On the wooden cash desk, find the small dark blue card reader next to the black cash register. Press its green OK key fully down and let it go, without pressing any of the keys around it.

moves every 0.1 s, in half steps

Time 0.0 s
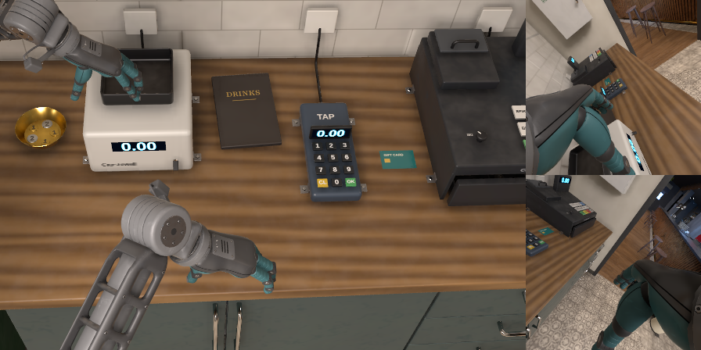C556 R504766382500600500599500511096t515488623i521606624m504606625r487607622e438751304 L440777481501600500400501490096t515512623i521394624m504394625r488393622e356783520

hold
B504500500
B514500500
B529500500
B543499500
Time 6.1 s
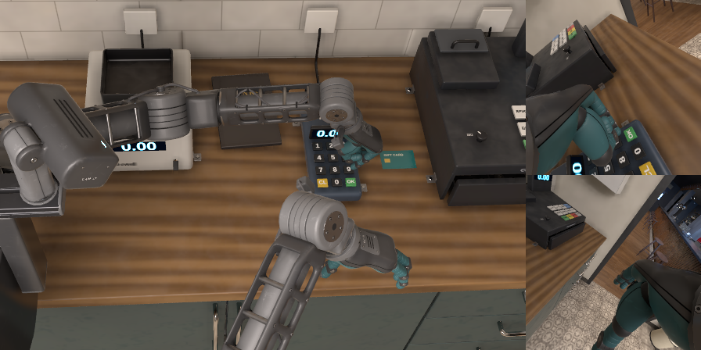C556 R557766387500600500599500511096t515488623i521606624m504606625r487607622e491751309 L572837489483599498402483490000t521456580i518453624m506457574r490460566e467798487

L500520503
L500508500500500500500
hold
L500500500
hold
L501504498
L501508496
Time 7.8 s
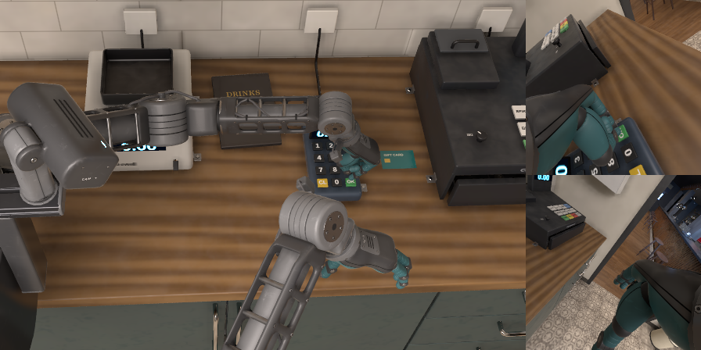C556 R557766387500600500599500511096t515488623i521606624m504606625r487607622e491751309 L572845488483599498402483490000t521456580i518453624m506457574r490460566e467802486

L500510500
L499510502
L500510500
L500510500
L500510500
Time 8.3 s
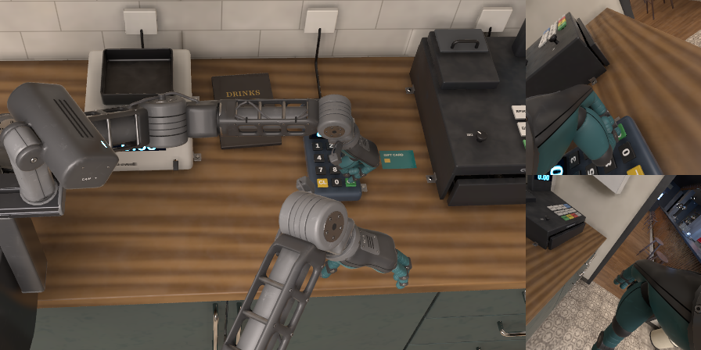C556 R557766387500600500599500511096t515488623i521606624m504606625r487607622e491751309 L572847488483599498402483490000t521456580i518453624m506457574r490460566e467803485

L500510500
L500510500i499499500
L499512502
L497514500
L497516500i499498501
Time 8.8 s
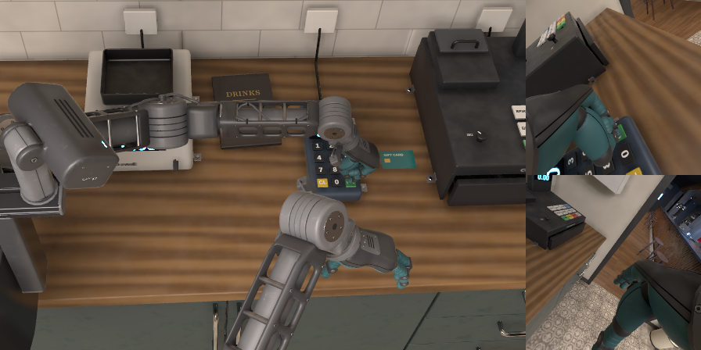C556 R557766387500600500599500511096t515488623i521606624m504606625r487607622e491751309 L573849488484599498402483490000t521457580i518456623m506457574r490460566e467803485

L496500499
hold
Li499494502
hold
hold
Li499495502
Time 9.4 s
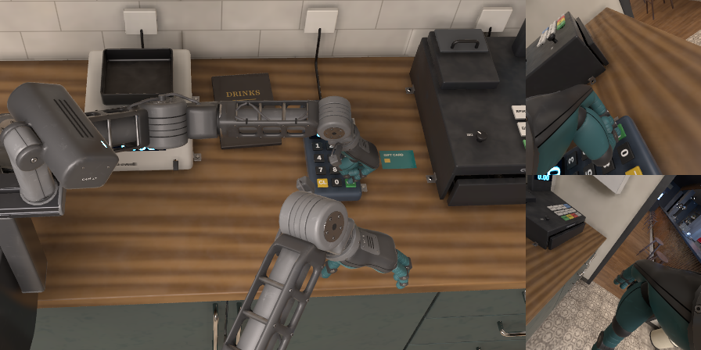C556 R557766387500600500599500511096t515488623i521606624m504606625r487607622e491751309 L573849487483599498402483490000t521456580i517454624m506457574r490460566e467803485

L499490502
L499466502i499494502
L497434500
L492406497i500499500
L485394490i500503499
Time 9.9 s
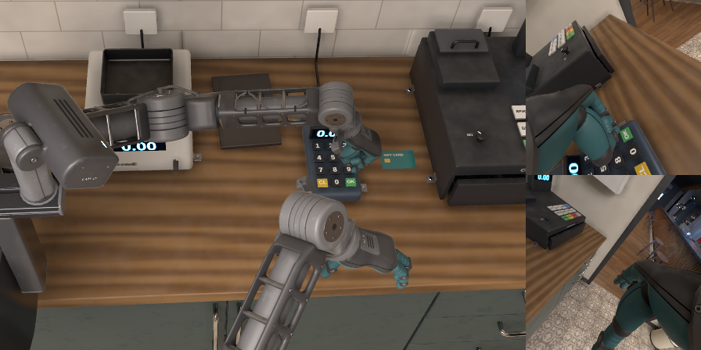C556 R557766387500600500599500511096t515488623i521606624m504606625r487607622e491751309 L571834487483599498402483490000t521456580i517449625m506457574r490460566e467800487

L476394486
L471410482
L472434483i500501500
L482462488
L491484493
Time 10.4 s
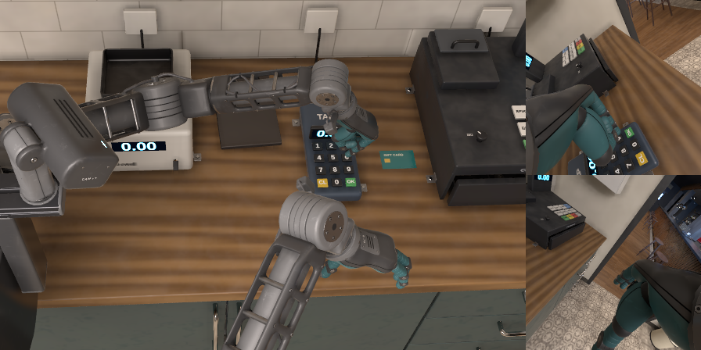C556 R557766387500600500599500511096t515488623i521606624m504606625r487607622e491751309 L565817483483599499402483490000t521456580i517452625m506457574r490460566e465796492

hold
hold
hold
hold
hold
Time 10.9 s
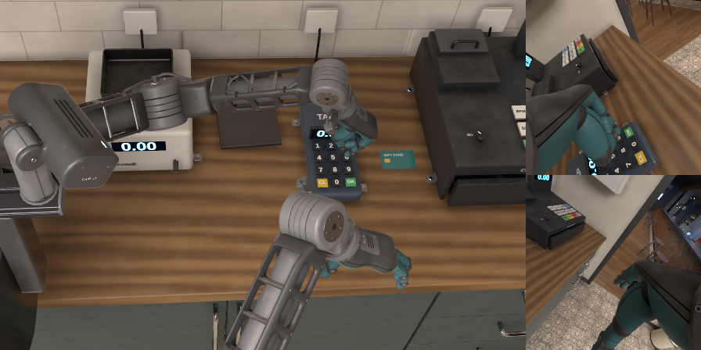C556 R557766387500600500599500511096t515488623i521606624m504606625r487607622e491751309 L565816483483599498402483490000t521456580i517452624m506457574r490460566e465796492

hold
hold
hold
hold
hold
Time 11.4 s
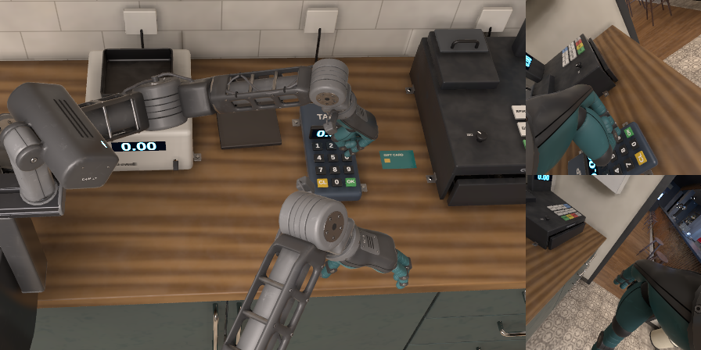C556 R557766387500600500599500511096t515488623i521606624m504606625r487607622e491751309 L565816483483599498402483490000t521456580i517452624m506457574r490460566e465796492

done
